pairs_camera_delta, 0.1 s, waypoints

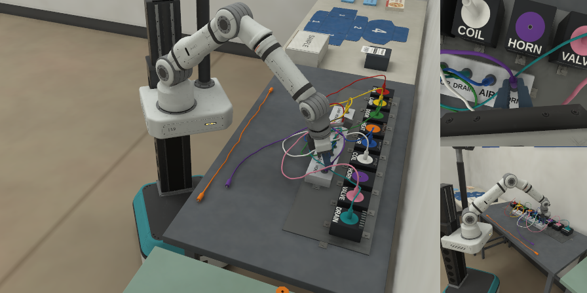R 349 56 1488, 30 78 54, -6 59 -81, 12. Base. Camera 994, 0 -81 -59

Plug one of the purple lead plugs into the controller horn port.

position x=-8 y=+2 z=+1 rotation rx=+0.0 ry=+4.3 rz=-6.0 grip=-12 | base forward=+0 left=+0 turn_left=+0.0
